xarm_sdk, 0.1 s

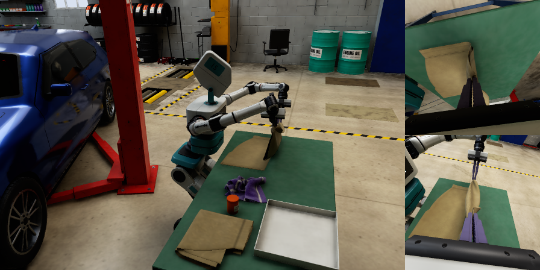R 532 -169 297, 1 69 -72, 100 3 5, 4. L 514 191 161, 3 -60 -80, 100 0 4, 5. Base. Camera 763 -1889 1022, -34 84 -42, 93 36 -3
right.set_servo_cartesian([531.8, -169.1, 296.6, 176.4, -43.5, 94.2])
right.set_gripper_position(25)
left.set_servo_cartesian([513.6, 191.1, 161.0, 176.9, 36.9, 88.1])
left.set_gripper_position(31)
base.move(0.0, 0.0, 0.0)

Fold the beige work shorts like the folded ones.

right.set_servo_cartesian([560.1, -168.8, 293.6, 177.1, -43.7, 92.3])
right.set_gripper_position(5)
left.set_servo_cartesian([526.9, 191.9, 160.0, 177.7, 37.4, 89.5])
left.set_gripper_position(21)
base.move(-0.1, 0.0, 0.0)
